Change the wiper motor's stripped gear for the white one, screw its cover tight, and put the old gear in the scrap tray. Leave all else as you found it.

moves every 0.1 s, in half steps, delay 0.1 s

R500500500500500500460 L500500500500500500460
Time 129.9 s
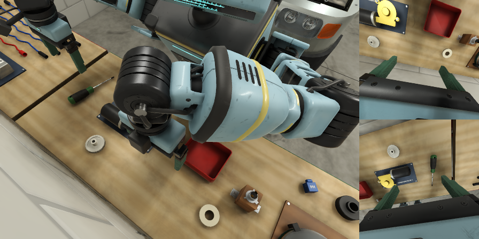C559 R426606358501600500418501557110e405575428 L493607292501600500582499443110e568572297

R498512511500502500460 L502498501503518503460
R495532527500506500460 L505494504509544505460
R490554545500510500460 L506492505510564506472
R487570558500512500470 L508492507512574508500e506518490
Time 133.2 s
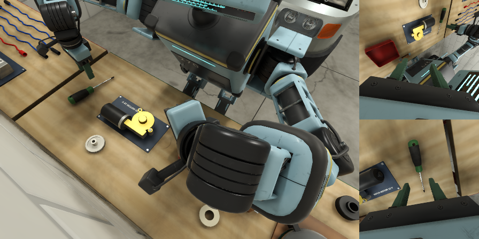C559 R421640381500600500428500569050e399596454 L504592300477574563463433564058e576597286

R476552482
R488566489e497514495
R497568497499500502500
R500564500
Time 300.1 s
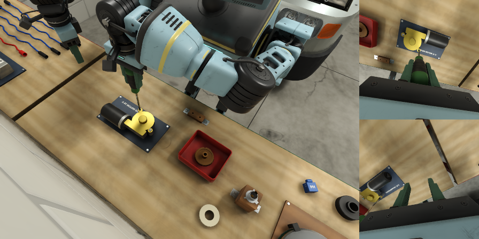C559 R419623383501600500442501581046e407589456 L472617350498600499420499559029e541585322

L499506502498596499500e509474505
L499506502500570500500e510476504
L500506500500536500500
hold
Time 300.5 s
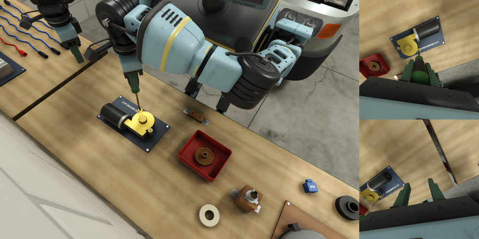C559 R419623383500600500442501581046e407589456 L472618350498600500468500595029e542582323

hold
L500498500501500498500
L500492500501490498500
L500490500501450498500
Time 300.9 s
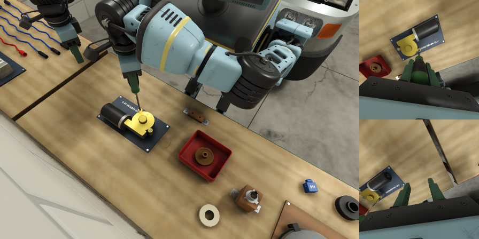C559 R419623383501600500442501581046e407589456 L471617350499600500469499595029e542582323

L500494500500406500500e505478507
L502498501500386500500
L502500501500382500500e509474508
L501500498501382498500
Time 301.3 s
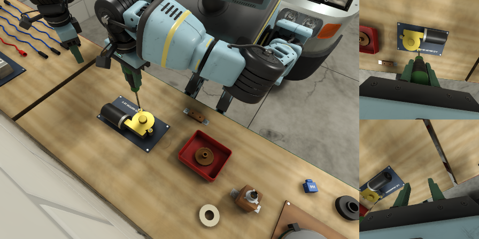C559 R419623383501600500442501581046e407589456 L472616351499600499416499554029e543578324

L500498500501382498500e505474512
L500498500501380498500
L502498501500380500500e505474512
L502500501500382500500
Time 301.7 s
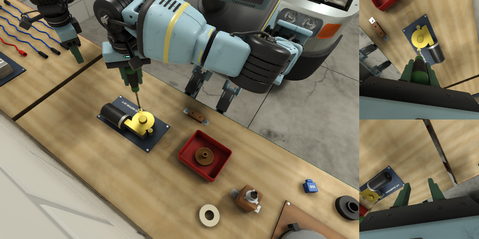C559 R419623383501600500442501581046e407589456 L472616350500600499405500467029e544573326

L500500500501382498500e505474515
L499500502501382498500
L499498502500380500500e507472519
L500500503500380500500
